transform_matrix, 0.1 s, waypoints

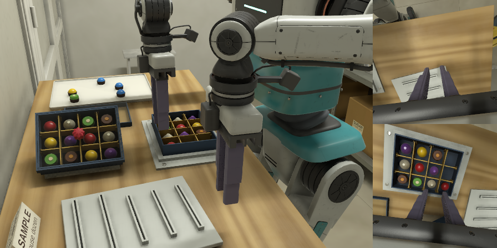R 396 23 73, 2 12 -99, 9 99 12, 37. L 385 339 86, 0 0 -100, 16 99 0, 28. Base. Camera 647 807 475, -33 -83 -45, -93 37 0
right matrix: -0.996 0.091 0.019 0.396 0.092 0.988 0.123 0.023 -0.008 0.124 -0.992 0.073; gripper: 0.037
left matrix: -0.988 0.155 0.002 0.385 0.155 0.988 0.002 0.339 -0.002 0.002 -1.000 0.086; gripper: 0.028
base: 0.000 0.000 0.000

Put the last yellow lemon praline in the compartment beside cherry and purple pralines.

right matrix: -1.000 0.005 0.003 0.431 0.005 0.994 0.108 -0.070 -0.002 0.108 -0.994 0.076
left matrix: -0.989 0.147 -0.003 0.385 0.147 0.989 0.007 0.338 0.004 0.007 -1.000 0.087
base: 0.000 0.000 0.001
